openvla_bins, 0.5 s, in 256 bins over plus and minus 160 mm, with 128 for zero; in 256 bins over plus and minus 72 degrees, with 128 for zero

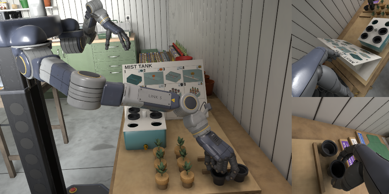R 232 234 741, 7 93 37, 77 19 -62, 50, tips 15 14 124, 24 79 125, 6 79 126, -10 40 66, -21 39 60. L -154 -256 1220, 6 93 36, -91 -9 40, 96, tips 15 12 123, 21 -106 124, 4 -106 125, -13 -107 122, -28 -104 102. Base. Camera 560, -6 -93 -37

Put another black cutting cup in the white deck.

128 129 129 128 128 128 82 128 134 127 128 125 127 128 126 127 128 128 124 129 128 126 128 128 128 128 128 128 255 128 128 128 128 128 128 128 128 128 128 128 128 128 128 128 128 128 128
